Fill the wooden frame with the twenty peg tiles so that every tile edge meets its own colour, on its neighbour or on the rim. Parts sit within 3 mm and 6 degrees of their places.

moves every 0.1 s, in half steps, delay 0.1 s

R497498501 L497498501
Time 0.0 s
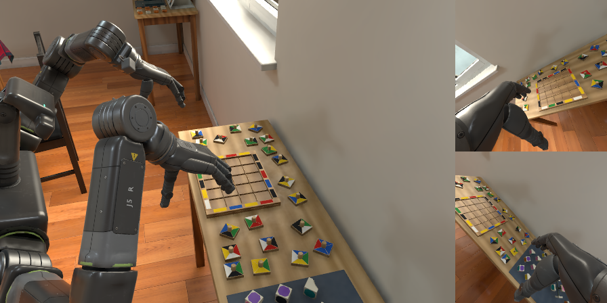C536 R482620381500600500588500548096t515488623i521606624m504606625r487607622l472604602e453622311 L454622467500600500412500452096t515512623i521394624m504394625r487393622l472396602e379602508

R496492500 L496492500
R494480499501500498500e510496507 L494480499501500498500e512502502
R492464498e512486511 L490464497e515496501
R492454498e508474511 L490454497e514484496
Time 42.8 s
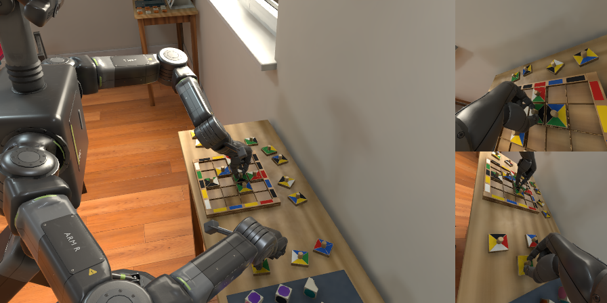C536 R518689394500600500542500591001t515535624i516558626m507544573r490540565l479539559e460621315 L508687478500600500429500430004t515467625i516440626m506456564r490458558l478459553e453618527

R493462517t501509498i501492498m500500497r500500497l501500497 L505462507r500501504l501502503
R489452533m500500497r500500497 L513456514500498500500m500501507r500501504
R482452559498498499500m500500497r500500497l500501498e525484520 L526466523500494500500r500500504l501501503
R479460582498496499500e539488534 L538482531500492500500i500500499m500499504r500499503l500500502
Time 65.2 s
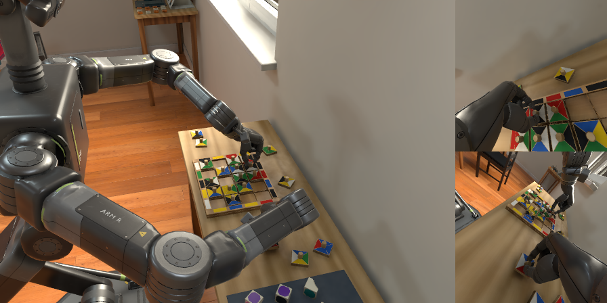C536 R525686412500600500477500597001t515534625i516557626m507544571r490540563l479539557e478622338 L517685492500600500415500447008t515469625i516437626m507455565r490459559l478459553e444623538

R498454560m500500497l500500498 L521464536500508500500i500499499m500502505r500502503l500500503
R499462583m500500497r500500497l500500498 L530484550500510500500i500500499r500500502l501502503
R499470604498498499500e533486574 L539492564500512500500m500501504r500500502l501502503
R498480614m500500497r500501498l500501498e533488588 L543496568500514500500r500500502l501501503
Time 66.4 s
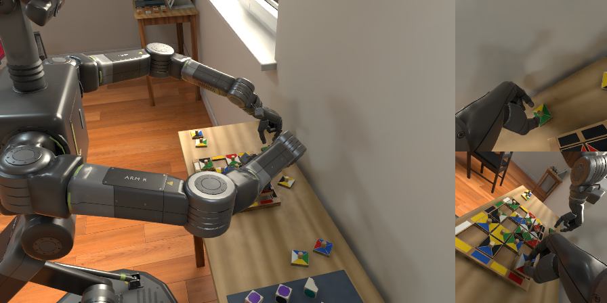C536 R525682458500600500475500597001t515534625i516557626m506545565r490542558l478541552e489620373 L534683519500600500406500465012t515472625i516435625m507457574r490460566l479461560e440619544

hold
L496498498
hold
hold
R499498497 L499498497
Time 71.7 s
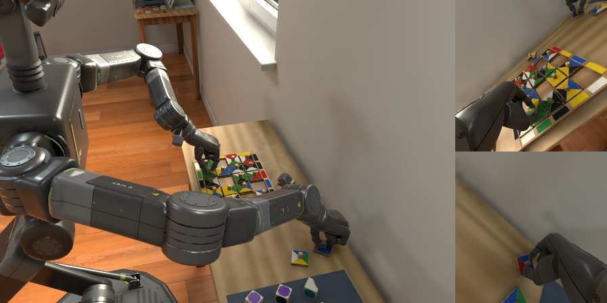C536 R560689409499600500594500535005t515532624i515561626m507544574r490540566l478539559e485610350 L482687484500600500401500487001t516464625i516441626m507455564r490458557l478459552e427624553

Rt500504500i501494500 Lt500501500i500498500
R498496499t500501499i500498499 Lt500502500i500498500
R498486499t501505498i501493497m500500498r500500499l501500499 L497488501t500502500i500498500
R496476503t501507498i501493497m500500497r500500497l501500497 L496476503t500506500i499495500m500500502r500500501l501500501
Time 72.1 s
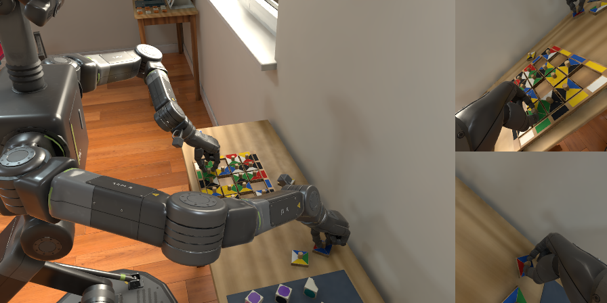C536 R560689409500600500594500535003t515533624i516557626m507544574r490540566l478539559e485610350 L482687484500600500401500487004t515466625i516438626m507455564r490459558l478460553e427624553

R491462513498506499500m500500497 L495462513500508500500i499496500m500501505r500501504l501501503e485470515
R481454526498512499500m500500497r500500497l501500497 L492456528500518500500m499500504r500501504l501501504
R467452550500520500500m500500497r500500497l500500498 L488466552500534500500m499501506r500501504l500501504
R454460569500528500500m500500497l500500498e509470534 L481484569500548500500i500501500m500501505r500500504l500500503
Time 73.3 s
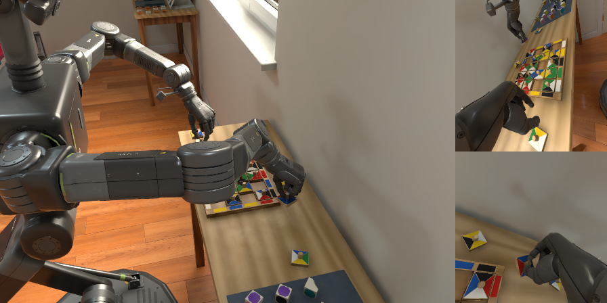C536 R538676443500600500599500488002t515534624i516557625m507544565r490541558l478541552e489601373 L474679519500600500422500563010t515471625i515435626m506457574r490460566l479461559e391609568

R453498570500528500500e496504588 L480498571500554500500
R450498577500532500500e489506594 L481496578500558500500
R448500577500532500500e483512600 L481498578500558500500
R455508567500528500500e480520589 L483502566501550498500
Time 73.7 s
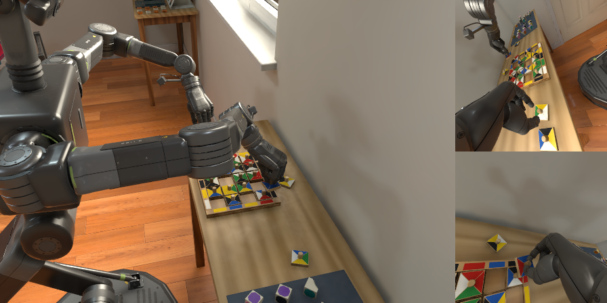C536 R528676459500600500594500466002t515534624i516557625m507544565r490541557l478541552e488602391 L470679535499600500452500588010t515471625i515435626m506457574r490460566l479461559e388610568

R467516550500522500500e482538568 L487508550501540498500
R477524531502514501500e488550539 L490520531500526500500
R486526513502506501500e493546521 L496524516502514501500
R494516503500502500500 L498516504502506501500
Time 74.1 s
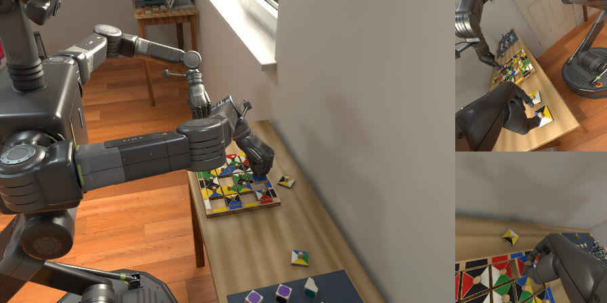C536 R522680469500600500588500453002t515534624i516557625m507544565r490541557l478541552e485609405 L468682545500600499476501597010t515471625i515435626m506457574r490460566l479461559e392611568

hold
hold
hold
hold
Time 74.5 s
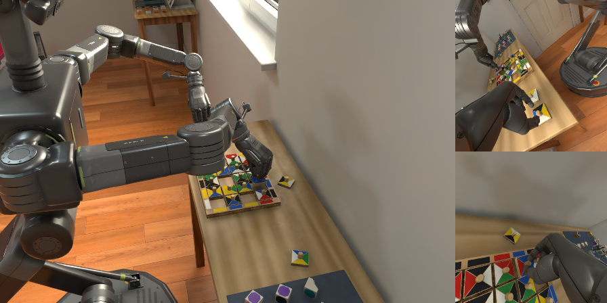C536 R521682469500600500588500453002t515534624i516557625m507544565r490541557l478541552e484612406 L468684546500600500477500597010t515471625i515435626m506457574r490460566l479461559e393612567

hold
R502498496 L497496496
R501498494
L499496497
hold
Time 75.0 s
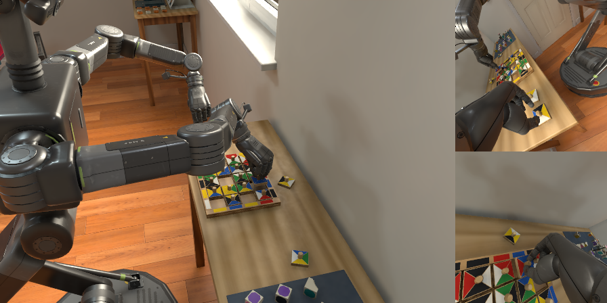C536 R522682469500600500588500453002t515534624i516557625m507544565r490541557l478541552e485612406 L468684546500600500477500597010t515471625i515435626m506457574r490460566l479461559e393612567

hold
R500508500500502500500 L499512497
R501518498500504500500e496526507 L497526496t500497500i500504500
R499522497e495532504 L497528496t500494500i501507500
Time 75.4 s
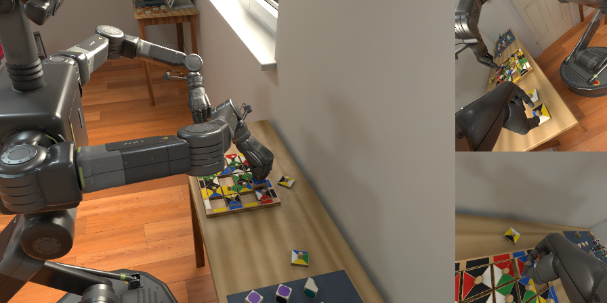C536 R522683469500600500588500452002t515534624i516557625m507544565r490541557l478541552e484613406 L468685545500600500477500597010t515471625i515435626m506457574r490460566l479461559e394612567

R499518497t500505499i500496499r500501500e496526503 L499520497i501507500
R499510497t500502500i500499500e496520503 L499508497t500495500i501507500
R497508496t500499500i500501500r500499500e497518501 Li501507500
Rt500498500r500499500e498510499 Lt501496498i501505498
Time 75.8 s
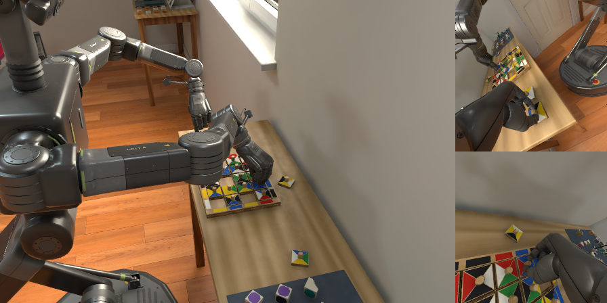C536 R522687469500600499587500451003t515533625i516558626m507544565r490542557l478541552e484619406 L468689545500600500477500597002t515466625i516442627m506457574r490460566l479461559e395613567

R498498499t500498500i500501500 L498496499t501492497i501508496m500500497r500500497l500500498
R498488499t500497500i500502500 L498488499t501491497
R499476497t500496500i499506500m500500501r500500501l500500501e502498496 L500474496t500490498i501509498m500500497r500500497l501500497
R502462488500494500500t500497500i499506500m500501503r500499504l501498503e508498477 L502462483500494500500m500500497r500500497
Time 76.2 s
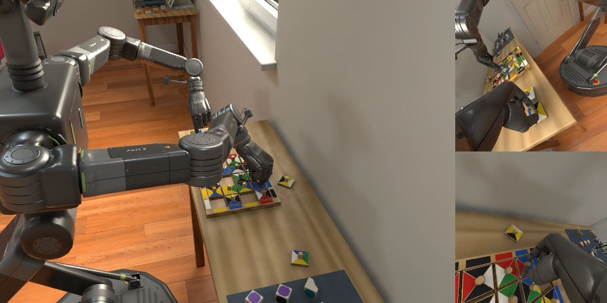C536 R522686469500600499587500451006t515530625i516559626m507544565r490541557l478541552e484620406 L468688546500600500477500597001t515466624i516443625m506457571r490460563l479461558e395613567

R505456473500486500500m500500504l501498505e514492460 L507452465500486500500t501491498i502510497m500500497l501499498
R513464455501476498500m499500504e520490433 L512452439500474500500m500500497r500500497l500500498
R517480439500468500500i500501500m499501503r500500502l500500503 L517458416500462500500
R522494425502460501500m500500502r500500502l500500502 L521472396500452500500m500500497r500499498l500500498
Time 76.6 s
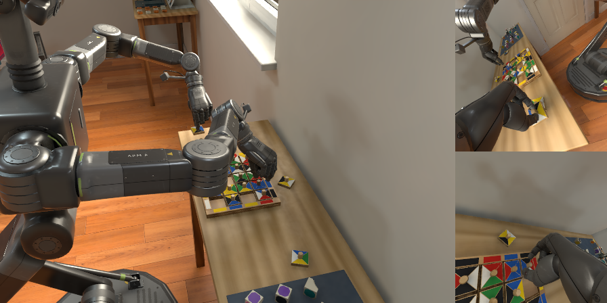C536 R524679462500600500593499463011t515528624i515565626m506544569r490540562l479539557e487618396 L470679537500600500464500593001t515465625i516443626m507457568r490460560l479460555e392611568

R524496417502454501500m500500502r500500502l500500502 L524480386500446500500
R521498423500454500500m500500502r500500502l500500502 L522490391500450500500
R519498431500458500500m500500502r500500502 L520494402500454500500m500499499r499499499l500499499
R519498435500462500500r500500502e491486414 L518498407498456499500e548488491
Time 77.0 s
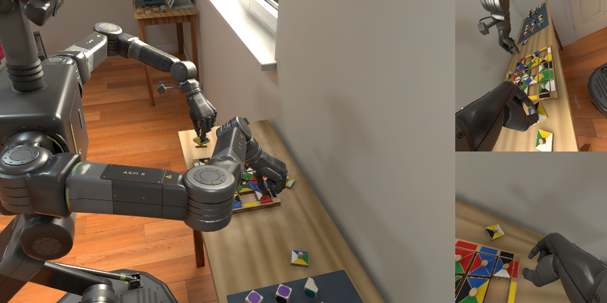C536 R529679446500600500600500494012t515528624i515566626m506545572r490540564l478539559e489616373 L475676514499600501434499575001t515465625i516443626m507457565r490459559l479460553e393609567

R519498435500464500500m500500501e487484418 L518498410498458499500e557500487
R519498435500464500500m500499501 L518496410500458500500e562524485
R520498429502460501500 L520498402500454500500e580550472
R522498421502454501500m500499501 L525498389501446498500
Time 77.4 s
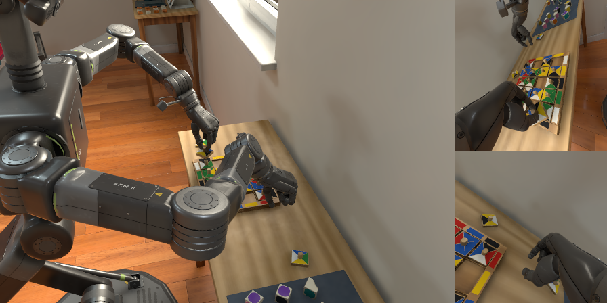C536 R533679433500600499598500522012t515528624i515566626m506544573r490540566l478539560e486614355 L479676495499600500414499551001t515465625i516443626m507456565r490458558l478459553e405610565

R525498414500452500500 L527496381499442497500
R526498412500450500500 L529494377499442497500
R524498416500452500500 L526498383500444500500
R522498421500454500500 L524498391500448500500e619528378
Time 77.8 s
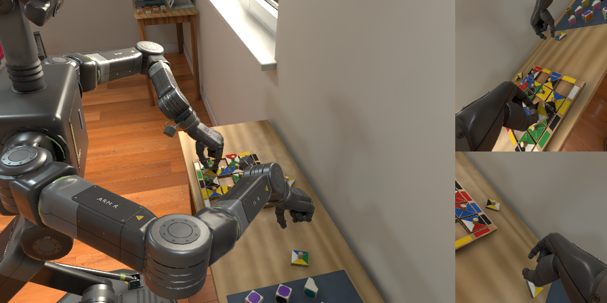C536 R539679415500600500584500554011t515528624i515566626m506543574r490540566l478539560e479612338 L485676470500600500401500514001t515465625i516443626m507456565r490458558l478459553e430621552

R519500435501460498500 L519502408501454498500e593522384
R514502448501468498500 L514510426501464498500e567522400
R507514465500476500500 L508522447500474500500e539524430
R504524480498486499500 L504528471500484500500
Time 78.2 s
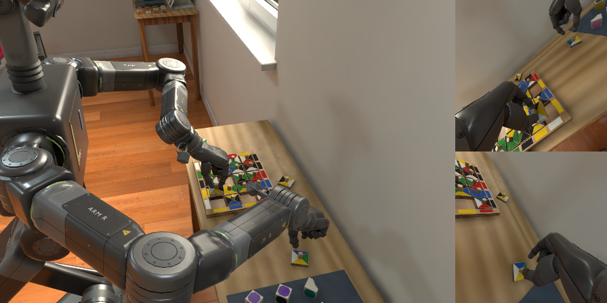C536 R543680402500600501568499574011t515528624i515566626m506543574r490540566l478539560e474613330 L490678452500600500401500483001t515465625i516443626m507456565r490458558l478459553e451627528

R502522492498492499500 L502522488
L499512497
hold
hold
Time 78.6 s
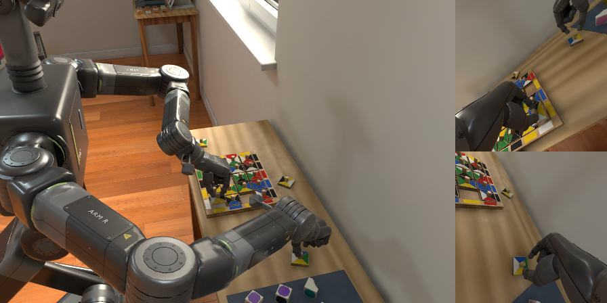C536 R544684400500600500564500577011t515528624i515566626m506543574r490540566l478539560e474615330 L490682449500600500402500478001t515465625i516443626m507456565r490458558l478459553e453630522

hold
Lt503491497i501509497r500499499l500499499
hold
R495496504 L497498505
hold
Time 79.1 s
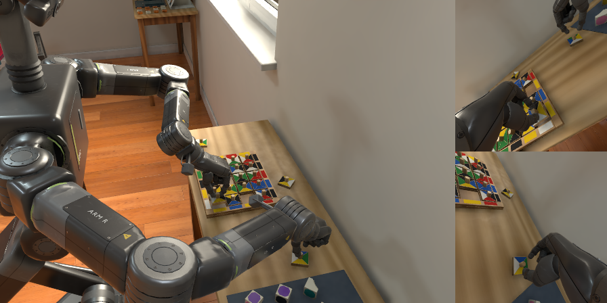C536 R544684400500600500564500577011t515528624i515566626m506543574r490540566l478539560e474615330 L490682449500600500402500479001t516465625i516443626m507456565r490458557l478459552e453630522

Lt500491498
hold
hold
R499514502 L499508502500516500500
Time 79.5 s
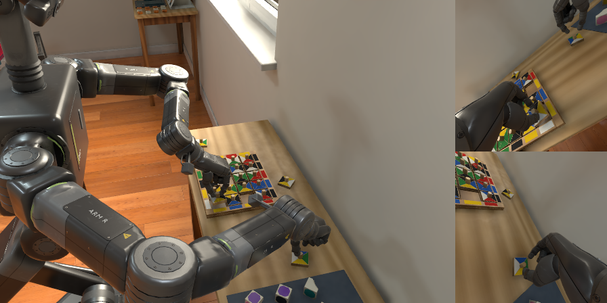C536 R543683400500600500563500577011t515528624i515566626m506543574r490540566l478539560e474615330 L490682449500600500402500479001t517465625i516443626m507456565r490458557l478458552e453630523

R499528502t500503500i500497500 L498518504500530500500
R496528503t500506500i500494500e505508507 L497522505500524500500
R496518503 L498518504t500493498i501507498
R499508502t500505500i501494500 L498512499t500498499i500502499
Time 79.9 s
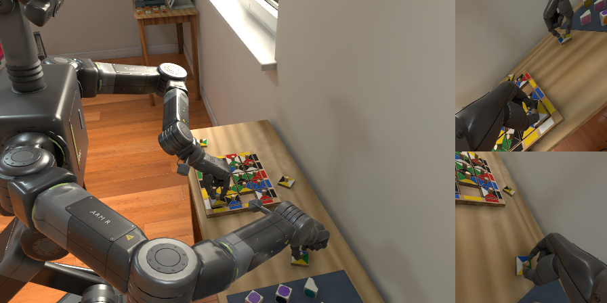C536 R543688401500600500563500577007t515531625i515563626m506543574r490540566l478539560e475617331 L490685450500600500400500492001t517465625i516443626m507456565r490458557l478458552e451630526

Rt500505500i501494500 L498506499t500501500i500499500
Rt500503500 Lt500501500i500499500
R497496501t500504498i500495498 Lt500502500i500498500
R497488501t501507497i501492497m500500497r500500497l501500497 L498488504t500502500i500498500
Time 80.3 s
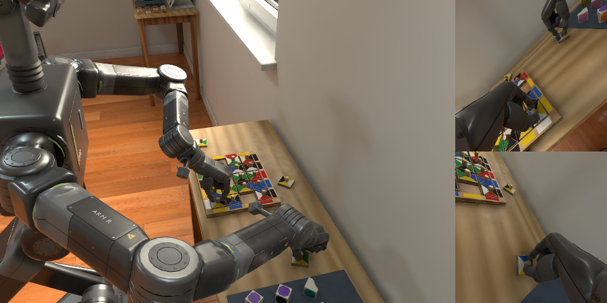C536 R544689401500600500564500577001t515534625i516558627m506543574r490540566l478539560e475617331 L490687450500600500400500493003t517467625i516441626m507456565r490458557l478458552e451632526

R496476503t501508497i501493497 L498474504t500505500i499494500m500500501r500501501l500501501
R490460515500498500500t501510498i501492498m500500497r500500497 L496460516498494499500t499505500m500499503r500502503l501502503e500476509
R480452530500496500500t501509498m500500497r500500497l500500498 L490456531500484500500i499496499m500499504r500502506l500501503
R465452554500492500500m500500497l500500498 L487466559500470500500t499501499m500501507l501502503
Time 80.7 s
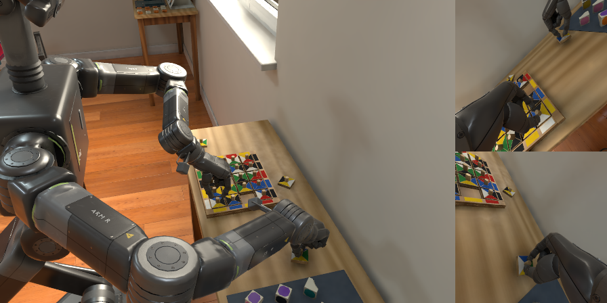C536 R543685402500600500563500578001t515535624i516558626m507543571r490540563l479539557e475615330 L490683451500600500400500492010t516471625i515436626m507455566r490459558l478460553e451629527

R452460574500490500500i502491497m500500497r500500497l500501498 L480484580500460500500m500502505r500500504l501502503
R441470593500486500500e519482528 L478494601500450500500m500501504r500499503l501501503e466502547
R435480606500484500500m500500497r500501498l500501498e526484541 L476496614500442500500r500500502e459500551
R432490607500484500500e528492549 L474498617500438500500r500500502e455500551
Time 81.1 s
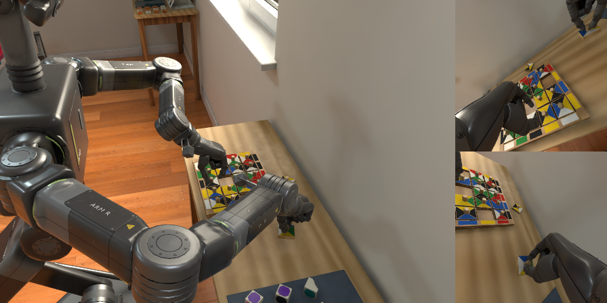C536 R534677416500600500557500582000t515535624i516558626m507543568r490540560l479540554e477611334 L487679466500600500407500464011t515472624i515434625m507457573r490460564l479462557e445628535

R429494607500484500500e529498556 L472500617500438500500m499500501l500500501e451502549
R429498607500482500500m500501498r500501499l500501499e530500563 L475498616502440501500l500500501e450500548
R429498607500482500500e530502571 L474498617502440501500e454474548
R431498608502484501500e528504576 L474498617502438501500e457450547
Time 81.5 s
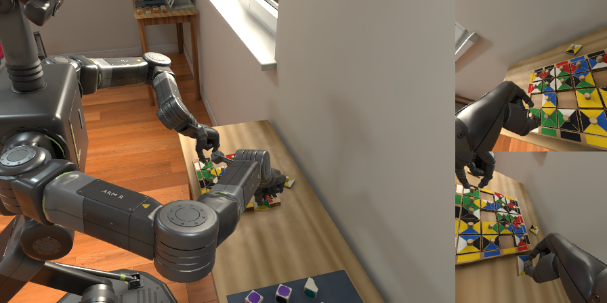C536 R519676439500600500547500588001t515535624i517558626m507544565r490541558l478541553e483610345 L482679491500600500431500428012t515472624i515434625m506457574r490460566l479461559e435628546

R432498607502484501500e525504581 L475498616500438500500e457444543
R435496601500484500500 L476498609500442500500e453462536
R440500591500486500500 L478500601502448501500e454482532
R451504576501488498500 L481500583502458501500
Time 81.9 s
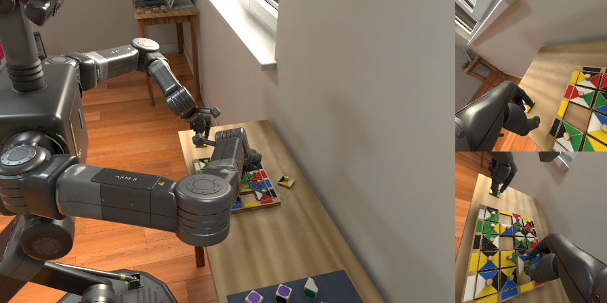C536 R505676461500600500536500593001t515535624i517558626m507545564r490541558l478542552e488610362 L476679516500600499469499405012t515472624i515434625m506457574r490460566l478461559e425618556

R461514556502492501500 L485506562502466501500
R474522536502494501500 L491518538500478500500
R486528518 L494526520500488500500
R494518506501498498500 L496518507
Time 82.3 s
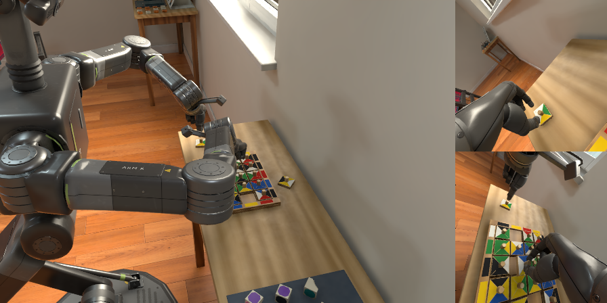C536 R497679474499600500529500596001t515535624i517558626m507545564r490541558l478542552e489613374 L473681530500600500494500400012t515472624i515434625m506457574r490460566l478461559e418619559

L497504501502498501500
R496498498
hold
hold
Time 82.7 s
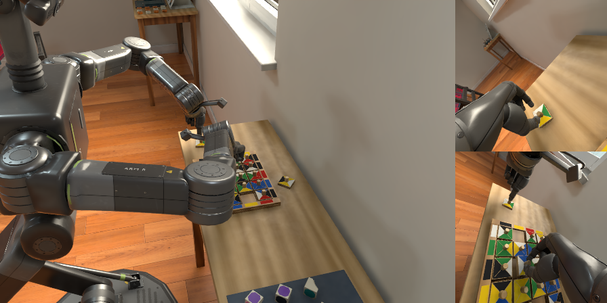C536 R496682475500600500529500596001t515535624i517558626m507545564r490541558l478542552e489615375 L473684531500600500497500400012t515472624i515434625m506457574r490460566l478461559e417620559

R499498497
R500498496 L500498496
R501498494 L501496494
hold
hold
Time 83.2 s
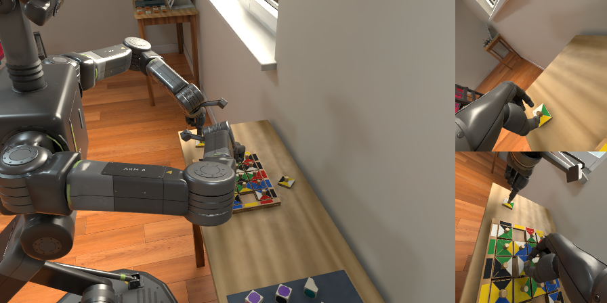C536 R496682475500600500529500596001t515535624i517558626m507545564r490541558l478542552e489615375 L473684531500600500497500400012t515472624i515434625m506457574r490460566l478461559e418620559

hold
R496508498500502500500 L498514499
R496518500500504500500 L499528497t500498500i500502500
R498522499t502508498r499501499 L497528496t499496500i500504500
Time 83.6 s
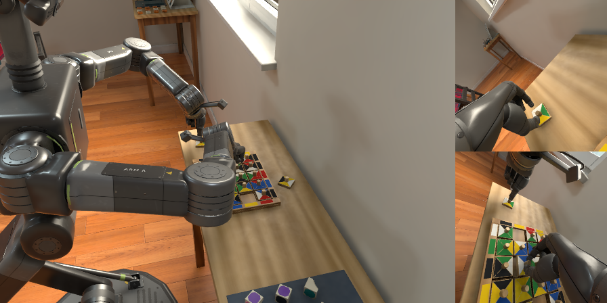C536 R496683475500600500529500596001t515535624i517558626m507545564r490541558l478542552e489616375 L473686531500600500497500400011t515472624i515434625m506457574r490460566l478461559e418620559

R500518500t502506499i501493498 L499518497i500505500
R499512497t500502499i500498499r501500500 L498508499t500497500i501505500
R499506497t499500500i500501500r501499501 L498502499t500497500i500505500
Rt499499500i500501500 Lt500497500i500505500
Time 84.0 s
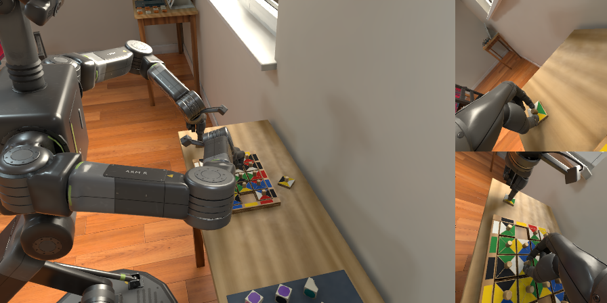C536 R496687475500600500530500595002t516534625i516558626m507545564r490542557l478542552e489619376 L473690531500600500497500400005t515468624i516440625m506457574r490460566l478461559e418622559

R498498499t500498500i500502500 L499496497t500497500i500505500
R498488499t500498500i500502500 L499486497t500499500i500502499
R499476497t500495500i499506500m500500502r500500501l500499501 L499474497500502500500t501495499i501506498m500500498r500500498l500499499
R504460497500502500500m500498504r499500502l501498503 L500462496501510498500t501493498i501507497m500500497r500500497l501499497e494478506
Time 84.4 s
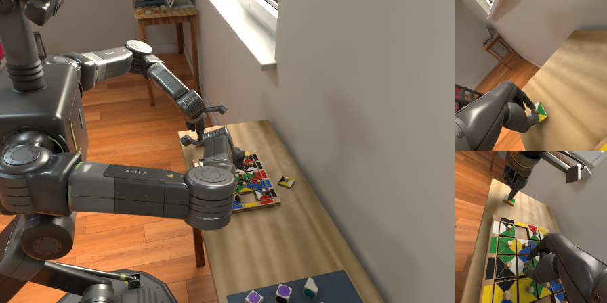C536 R496686475500600500530500595006t515532625i516561626m507545564r491541558l478542552e489619376 L473688531500600500496500400003t515467624i516442626m506457574r490460566l478461559e418622559

R510454498500504500500i499504499m500498505l500499502 L501454489500520500500t501492498i501507498r500500497
R519466499500508500500m500498504r499500504l501498503 L507454483500536500500m500500497r500500497l501499498
R527484496500512500500m500499503r500500504l501498503e502486505 L510460478500552500500m500500497r500500497l500500498
R536494496500514500500m500500502 L512470473500564500500m500500497r500500497l500500498
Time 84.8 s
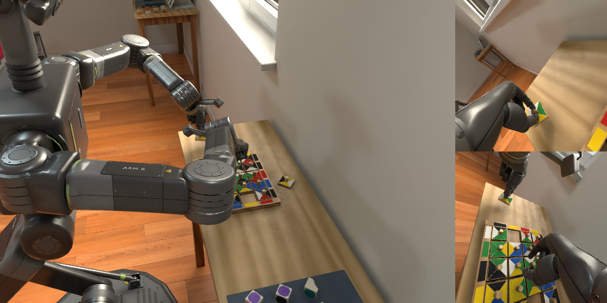C536 R499679475500600500534500594010t515528625i516565625m507542570r490541562l479539556e489614375 L474680529500600500477500403001t515466624i516443625m506456570r490460562l479460556e417618560

R539496498500516500500m500500502r500500502l500500502 L514480469500572500500
R541498499500516500500m500500502r500500502 L514488469500576500500m500500497r500499497l500499498e461484518
R542498497500516500500 L514494469500578500500e460484515
R543498496500518500500m500501502r500500502l500501501 L513498466500578500500e460486515
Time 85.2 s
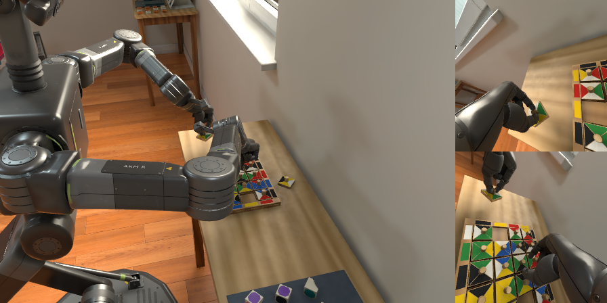C536 R508679475500600500545500590011t515528625i515566625m507542572r490541565l479538558e489613376 L477676523499600500431500427002t515466624i516443626m506456567r490459559l478460553e410614563

R542496497501518498500 L515498467498576499500m500499498r500499499l500499499
R542498497501516498500 L514498469498578499500
R542496497501516498500m499501501 L514496469498578499500
R540498497500516500500 L514498469498576499500
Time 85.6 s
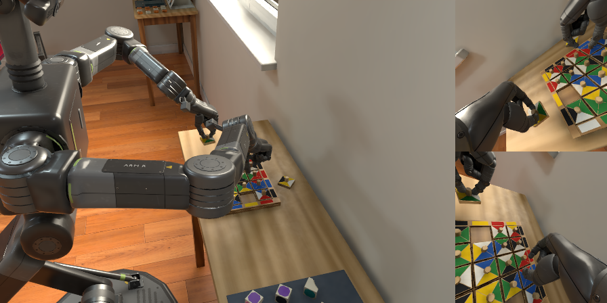C536 R517679475500600500555500583011t515528625i515566625m507543574r490541566l478539559e489614378 L481676516499600500403500476002t515466624i516443626m506455565r490458558l478458552e403612565

R542498497500518500500 L514498469498576499500
R542498497500518500500 L514498469500576500500e504486500
R539498498501516498500 L516498470500576500500e521484495
R542498497501516498500 L517496468498578499500
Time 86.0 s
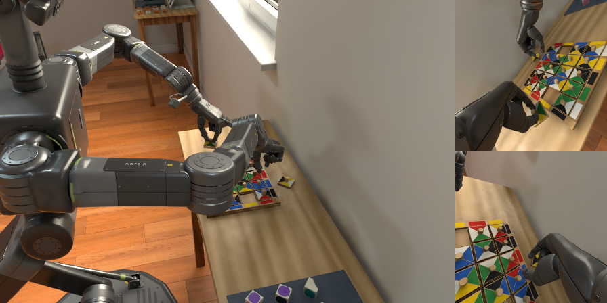C536 R526679475499600500565501576011t515528625i515566625m506543574r490541566l478539559e489615381 L484676510499600500405499531002t515466624i516443626m506455565r490458558l478458552e401611566

R542498497500516500500e498496524 L515498467498578499500
R539498498500516500500 L514496469501578498500
R542496497501516498500 L514496469501578498500
R538498497501516498500 L512498468498574499500
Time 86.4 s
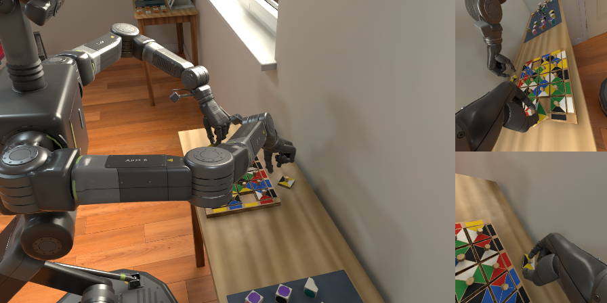C536 R535679475500600500574500567011t515528625i515566625m506543574r490541566l478539559e489614385 L488676504500600501436499577002t515466624i516443626m506455565r490458558l478458552e409609564

R535498498500514500500 L511500470498568499500
R529502497500512500500 L509506475500556500500
R522508498500510500500 L507516483500542500500
R513518498 L502524488500528500500
